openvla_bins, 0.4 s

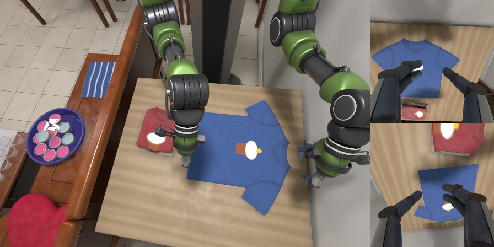R 15 79 597, 9 37 92, 16 -92 35, 40, tips 0 -29 145, 12 28 146, -12 28 146. L 342 120 550, 9 37 92, -20 91 -35, 40, tips 0 29 145, 12 -28 146, -12 -28 146. Camera 1559, -9 -38 -92

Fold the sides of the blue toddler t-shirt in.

131 139 154 128 128 128 81 128 128 128 128 128 128 128 128 128 130 139 155 128 128 128 80 128 128 128 128 128 128 128 128 128
